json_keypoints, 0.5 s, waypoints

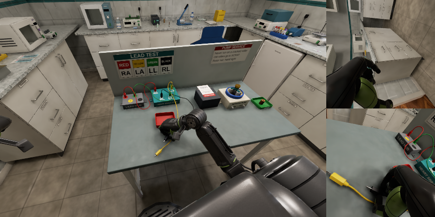R 398 -199 -2, -5 10 -99, 90 44 0, 10, tips 18 29 106, 18 65 107, 7 43 74, -10 40 66, -22 39 59. L 516 374 202, 18 68 -71, -97 25 0, 47, tips 15 -4 123, 15 -89 124, 6 -43 74, -10 -40 66, -22 -39 59. Base. Camera 95 -34 557, 63 -30 -71, -42 -91 0
{"right": {"points": [403.1, -211.8, 117.3, 384.1, -205.9, -2.0, 411.1, -192.7, -1.9], "thumb": [17.5, 29.0, 106.3], "index": [17.5, 64.8, 107.4], "middle": [6.7, 43.3, 73.6], "ring": [-10.2, 40.3, 65.7], "little": [-21.7, 39.5, 58.9]}, "left": {"points": [495.0, 292.8, 287.0, 483.5, 383.0, 201.8, 548.6, 365.9, 201.6], "thumb": [14.8, -4.0, 123.4], "index": [14.8, -89.1, 124.2], "middle": [6.3, -43.4, 74.4], "ring": [-10.0, -40.4, 65.7], "little": [-21.6, -38.9, 59.1]}, "base": [0.0, 0.0, 0.000]}

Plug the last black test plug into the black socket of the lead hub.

{"right": {"points": [402.0, -211.9, 109.8, 386.3, -204.5, -9.5, 406.9, -194.4, -9.4], "thumb": [17.6, 34.1, 106.0], "index": [18.5, 60.8, 107.3], "middle": [6.7, 43.4, 73.8], "ring": [-10.4, 40.2, 65.4], "little": [-21.4, 39.5, 59.1]}, "left": {"points": [495.1, 293.0, 286.8, 484.1, 383.2, 201.6, 548.3, 366.3, 201.4], "thumb": [14.7, -4.8, 123.1], "index": [14.9, -89.2, 124.0], "middle": [6.3, -43.4, 74.5], "ring": [-10.1, -40.4, 65.6], "little": [-21.3, -38.9, 59.1]}, "base": [0.0, -0.2, 0.000]}
